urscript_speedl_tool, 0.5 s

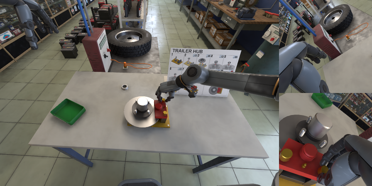R 136 509 398, 0 100 0, -97 0 26, 15, tips 17 31 124, 25 63 125, 6 62 124, -13 41 66. L -314 163 389, 0 100 0, 4 0 -100, 96, tips 17 13 122, 29 -106 123, 6 -107 125, -18 -107 121. Head -2 49. Camera 1479, 0 75 66, 100 0 0

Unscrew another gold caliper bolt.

speedl(in_tool([-0.002, -0.002, 0.002, 0.00, 0.00, -1.47]), a=5) # right
rq_move(255) # right
set_thumb([0.002, 0.030, -0.010]) # right
set_index([-0.002, -0.013, -0.005]) # right
set_middle([0.000, -0.017, -0.006]) # right
set_ring([0.000, 0.000, -0.008]) # right
speedl(in_tool([0.000, 0.000, 0.000, 0.00, 0.00, 0.00]), a=5) # left
rq_move(0) # left
set_thumb([0.000, 0.000, 0.000]) # left
set_index([0.000, 0.000, 0.000]) # left
set_middle([0.000, 0.000, 0.000]) # left
set_ring([0.000, 0.000, 0.000]) # left
set_head([0.00, 0.00])
